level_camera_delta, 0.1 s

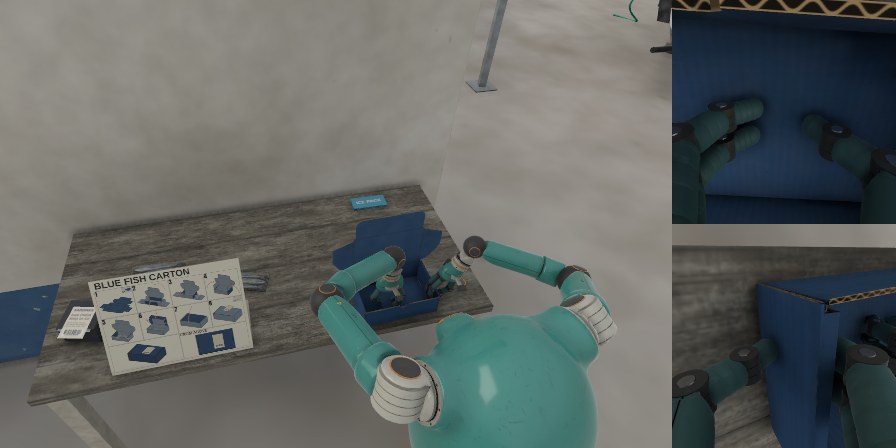R 352 1195 913, -44 89 -12, -86 -46 -24, 4, tips 0 -13 143, 12 8 147, -12 8 147. L 193 1218 895, 0 100 2, -96 1 -27, 30, tips 0 23 144, 12 -23 145, -12 -26 146. Base. Camera 1236, 1 69 73, 100 -2 0

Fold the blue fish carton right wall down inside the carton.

R500503499504499486496t500517491i500483491m500483492 L498508499500500500508t500505502i500497501m500498501 B500500500
